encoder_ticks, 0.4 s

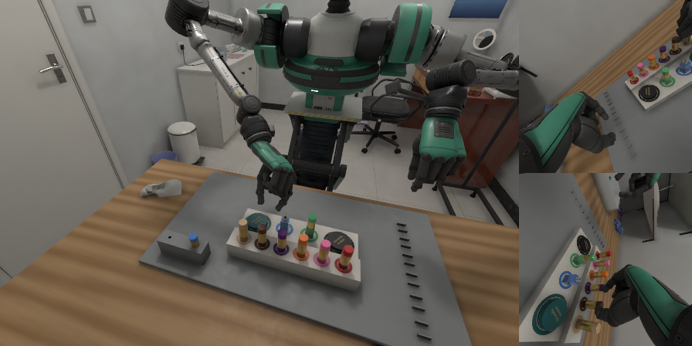R joints 119 35 -138 109 22 -15 46, 539 -56 918, 55 -6 -83, 21 97 7, 17, tips 15 24 125, 15 70 126, 7 43 74, -10 40 66, -22 39 59. L joints 37 76 -35 136 51 -75 56, 426 243 971, -1 -1 -100, -100 -1 1, 15, tips 15 -26 125, 16 -68 126, 6 -43 74, -10 -40 66, -21 -39 60. Torso joints 274. Base. Camera 928 51 1292, -77 -26 -59, -32 95 0
3404,2442,480,3292,2295,1872,2568,17,15,24,125,15,70,126,7,43,74,-10,40,66,-22,39,59,2474,2916,1646,3592,2626,1200,2682,15,15,-26,125,16,-68,126,6,-43,74,-10,-40,66,-21,-39,60,274,0,0,2048

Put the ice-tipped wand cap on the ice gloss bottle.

3499,2390,374,3226,2499,1992,2539,17,15,25,125,15,70,126,7,44,74,-10,41,66,-21,39,58,2476,2916,1647,3592,2628,1198,2682,15,15,-26,125,16,-68,126,6,-43,74,-10,-40,66,-21,-39,60,274,0,0,2048
